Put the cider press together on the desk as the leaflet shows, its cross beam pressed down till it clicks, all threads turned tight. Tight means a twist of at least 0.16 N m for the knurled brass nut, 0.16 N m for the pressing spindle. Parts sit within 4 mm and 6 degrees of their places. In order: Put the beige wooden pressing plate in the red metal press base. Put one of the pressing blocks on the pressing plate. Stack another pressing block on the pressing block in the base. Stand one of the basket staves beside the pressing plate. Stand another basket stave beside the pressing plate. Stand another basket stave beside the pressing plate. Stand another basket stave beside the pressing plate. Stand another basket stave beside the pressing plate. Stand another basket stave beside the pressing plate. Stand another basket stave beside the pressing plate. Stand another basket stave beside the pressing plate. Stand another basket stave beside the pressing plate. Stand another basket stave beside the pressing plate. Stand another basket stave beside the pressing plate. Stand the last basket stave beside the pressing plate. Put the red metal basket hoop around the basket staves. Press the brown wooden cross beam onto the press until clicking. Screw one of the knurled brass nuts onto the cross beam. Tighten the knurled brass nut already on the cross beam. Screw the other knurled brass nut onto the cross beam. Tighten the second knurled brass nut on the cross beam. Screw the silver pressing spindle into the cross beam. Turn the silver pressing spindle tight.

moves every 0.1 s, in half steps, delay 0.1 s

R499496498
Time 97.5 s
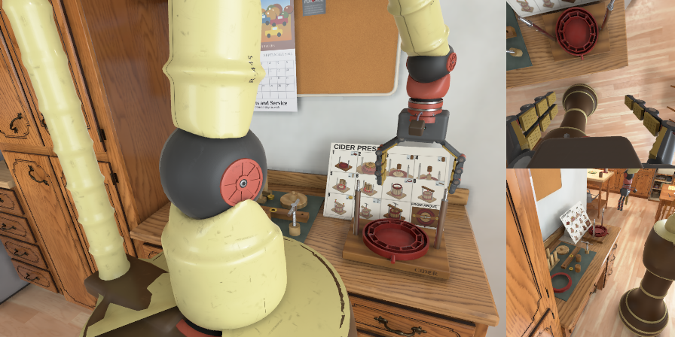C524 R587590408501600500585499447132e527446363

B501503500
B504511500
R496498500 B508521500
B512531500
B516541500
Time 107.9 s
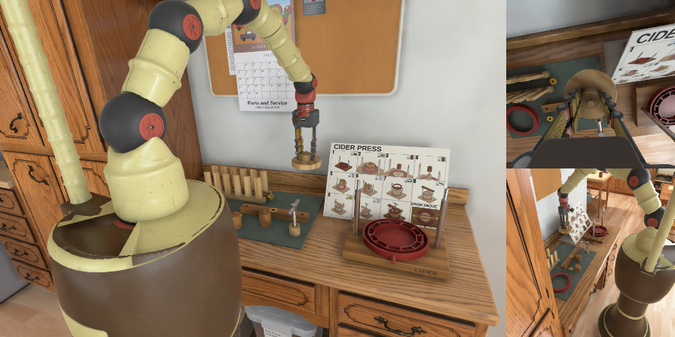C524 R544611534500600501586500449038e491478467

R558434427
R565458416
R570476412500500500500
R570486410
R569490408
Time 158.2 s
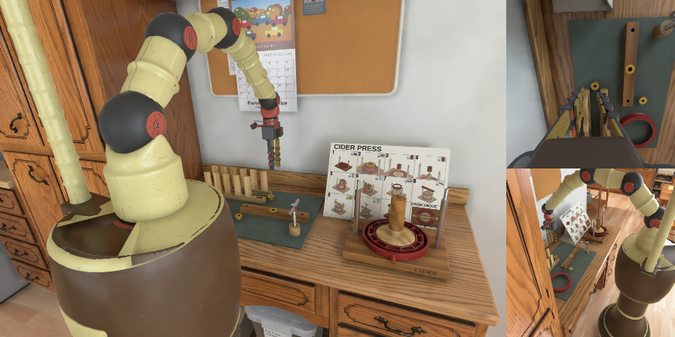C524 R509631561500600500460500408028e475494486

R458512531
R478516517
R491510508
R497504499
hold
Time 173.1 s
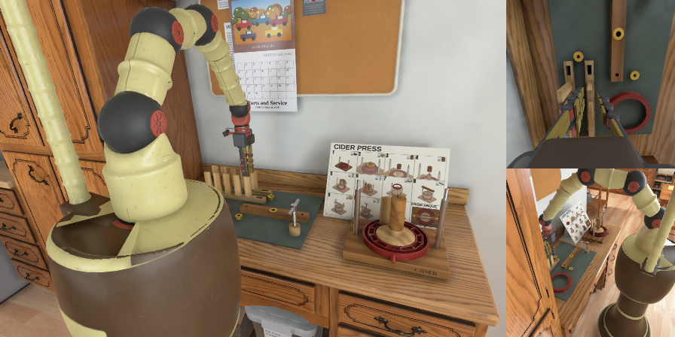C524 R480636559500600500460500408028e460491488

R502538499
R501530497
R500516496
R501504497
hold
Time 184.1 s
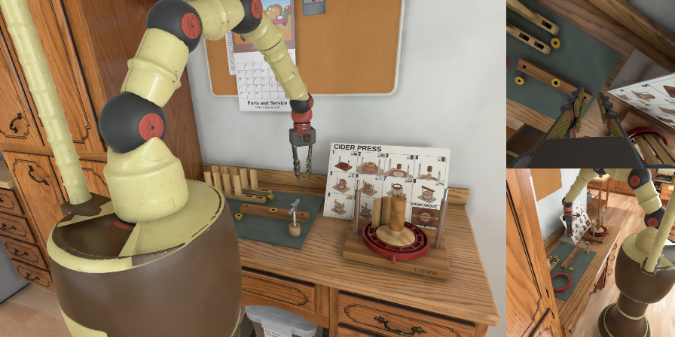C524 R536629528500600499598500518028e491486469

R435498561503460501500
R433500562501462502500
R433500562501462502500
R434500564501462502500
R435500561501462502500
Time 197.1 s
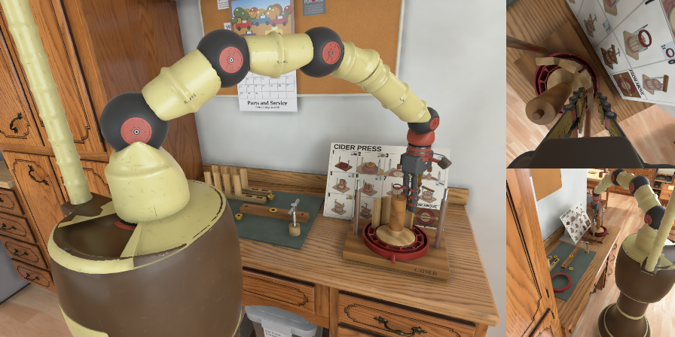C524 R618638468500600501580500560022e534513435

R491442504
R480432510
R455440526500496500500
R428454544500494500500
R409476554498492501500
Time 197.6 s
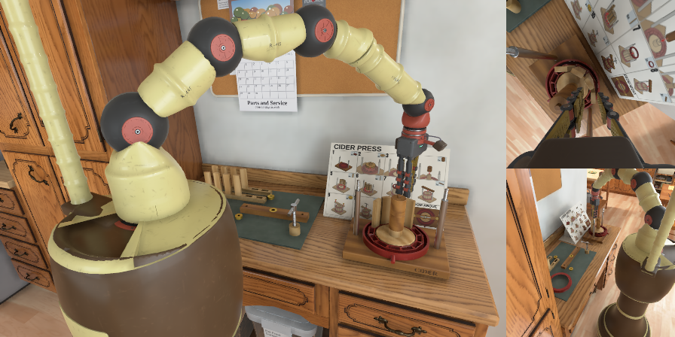C524 R612624472500600500579500561028e530501436

R403486560500490500500
R403496560500490500500
R403500560500490500500
R403502560499490503500
R403502560499492503500
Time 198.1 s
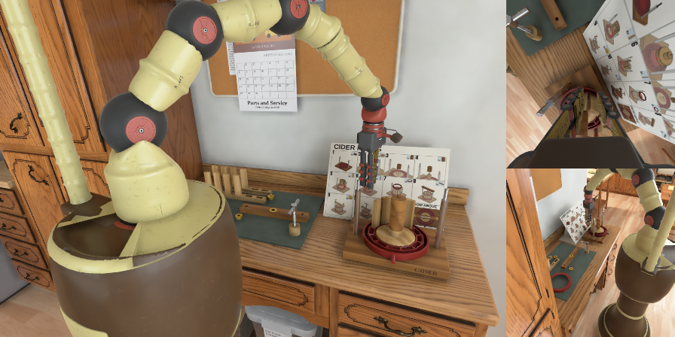C524 R587623488501600500573499568028e517488444

R402504558501492502500
R402504558501490502500
R402502558501490502500
R404500562500490500500
R403504560500490500500
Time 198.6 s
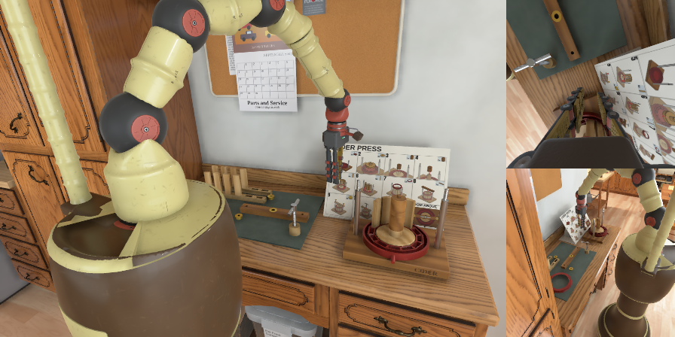C524 R565625503500600500568500573028e505483454

R403504560501490502500
R403502560501492502500
R403502560501492502500
R402504558501490502500
R404504557501490502500
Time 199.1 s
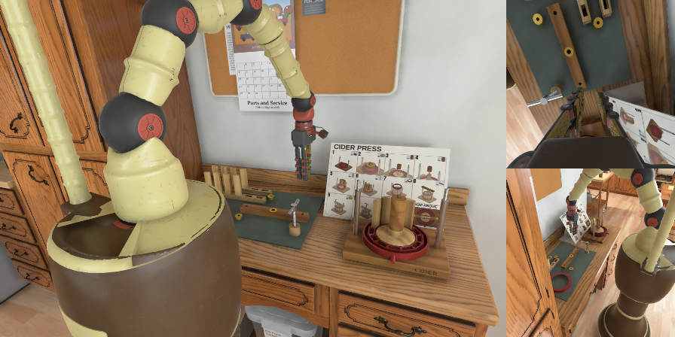C524 R537626521500600500561500579028e492481464

R405504559500490500500
R406502561500490500500
R405504559501490502500
R406504558501490502500
R406504558501490502500
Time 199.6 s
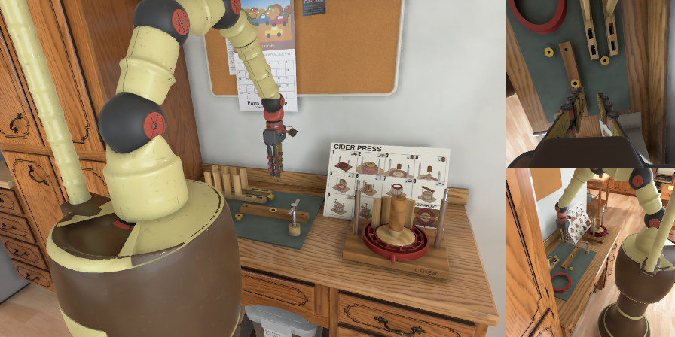C524 R511628537501600499553500585028e478481474

R407502559501490502500
R406502558501492502500
R406504558501492502500
R408506557501490502500
R413508553501490502500
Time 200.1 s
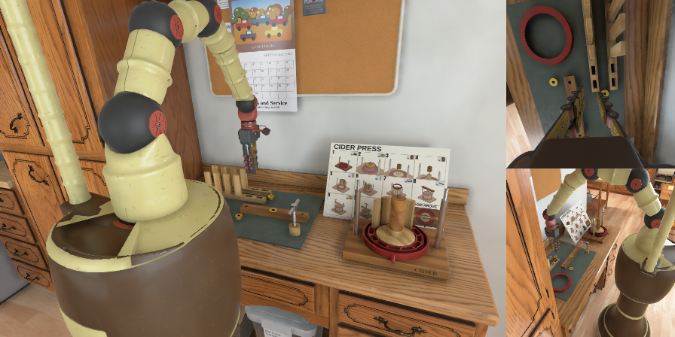C524 R486630554501600499546501589028e464485483

R427510545501492502500
R442512535503494501500
R460512523503496501500
R478512510
R493506504
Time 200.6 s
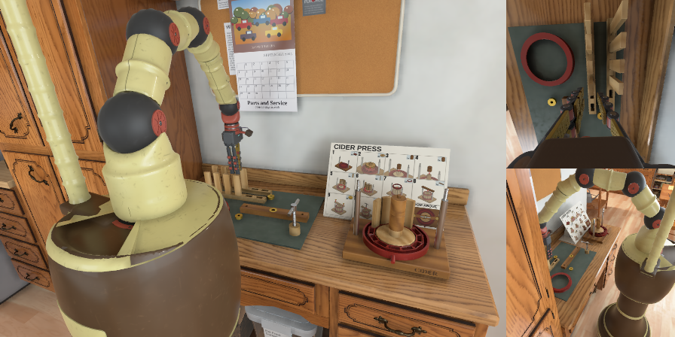C524 R469634564501600499541501591028e454491490

hold
R501496497501498502500
hold
hold
hold
hold
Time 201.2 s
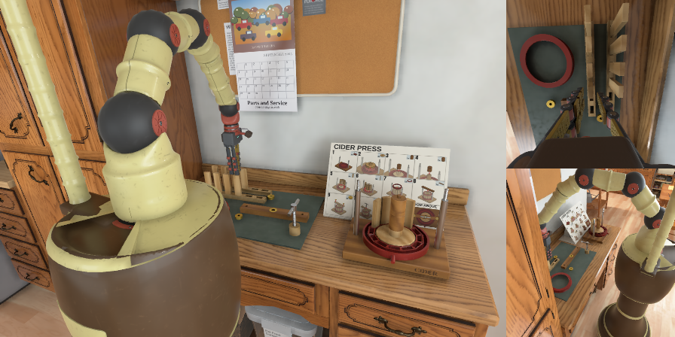C524 R469635565500600499540500592028e454492490

hold
R505496497
hold
hold
hold
R500512496
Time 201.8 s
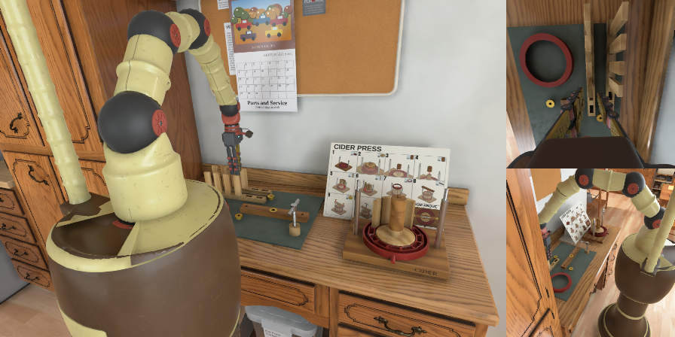C524 R469635565500600499540501592028e454492490

R501526494502502499500
R501538494
R501538497
R500532496
R501516497
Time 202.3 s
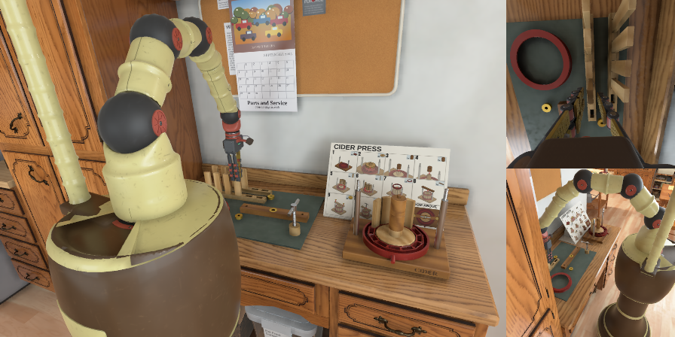C524 R469644564500600500541500591028e454498492

R501504497
hold
hold
R501496497500500500479
hold
hold
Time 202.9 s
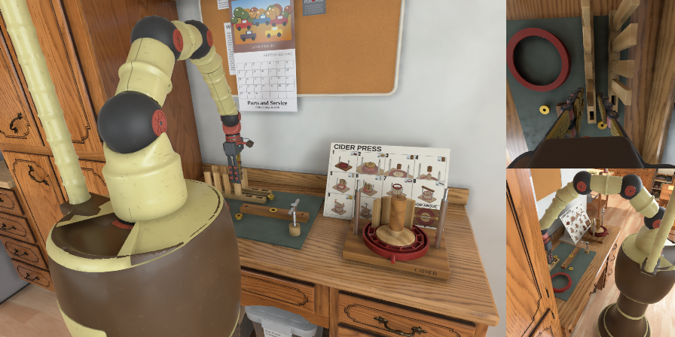C524 R469646564500600500541500591028e455500493

hold
hold
hold
hold
hold
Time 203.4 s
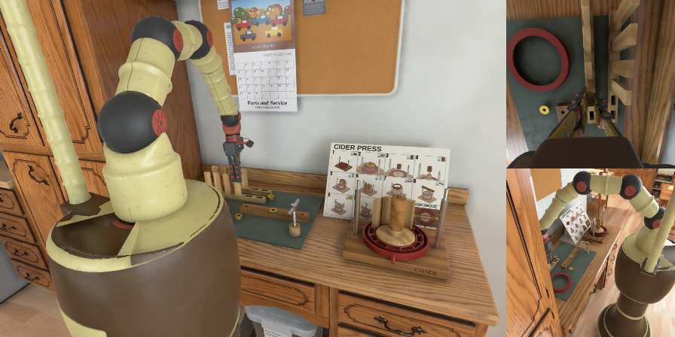C524 R469646564500600500541500591012e455500493

R501492497
R501478497501500502496
R502460496
R510448489
R523446480500502500500
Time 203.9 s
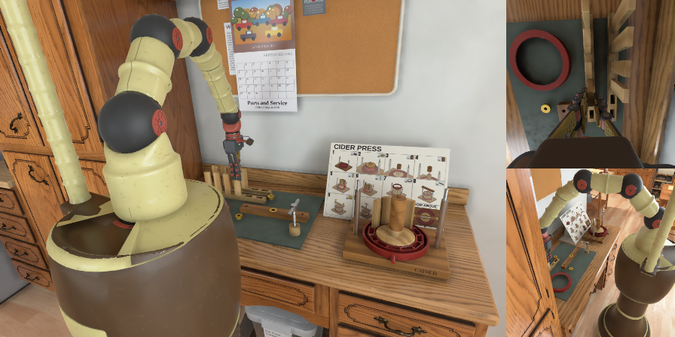C524 R470642564500600500541500591011e455497492

R546452464500508500500
R569458451500512500500
R583462440500516500500
R588464437499518498500
R588466437497518499500
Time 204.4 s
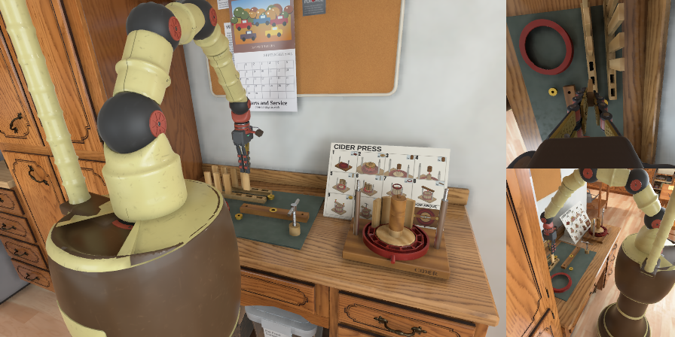C524 R483631555500600501548499588011e462485483

R588468437497518499500
R588468437499518498500
R588470434499518498500
R589468436500518500500
R589468436500518500500
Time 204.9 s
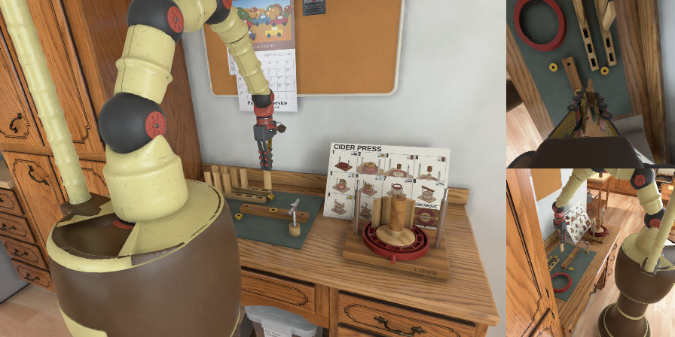C524 R506623538500600501562499579011e474477473

R590468437499518498500
R589470436497518499500
R589468435500518500500
R589468435500516500500
R588468434499516498500
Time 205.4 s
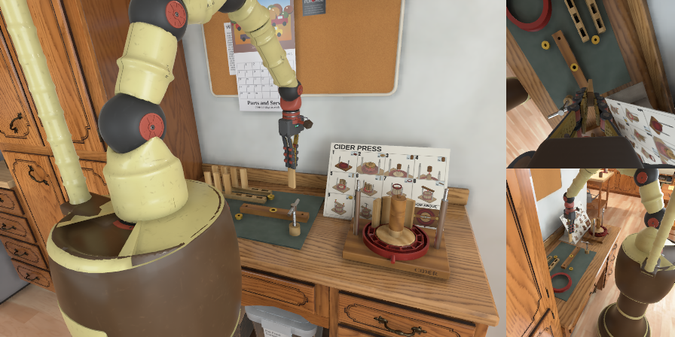C524 R530616522500600501574500567011e485472461

R588468437499518498500
R588468437499518498500
R588470437499518498500
R588470437499518498500
R589468438500518500500
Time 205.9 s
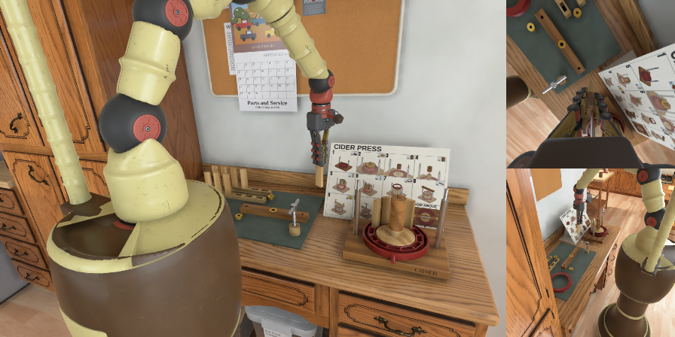C524 R554608505500600501584500555011e495470451

R586468438498518501500
R586470438499518498500
R586470438499518498500
R586468438499518498500
R585468436499518498500
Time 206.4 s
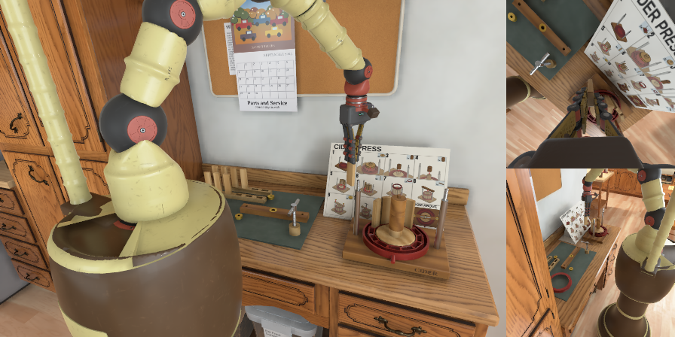C524 R578601488500600501592500540011e505471441

R585468436499518498500
R586468438499518498500
R586472438499516498500
R588482437499516498500
R586496438500518500500
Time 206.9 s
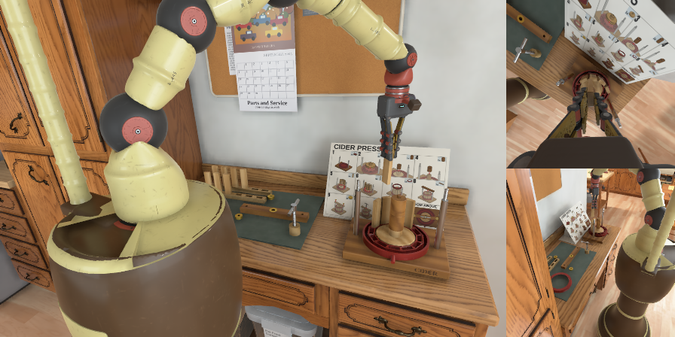C524 R602593471500600500597500525011e516475433

R574522445502518499500
R558548458501514497500
R535576473500510496500
R515594486
R500604496499502498500
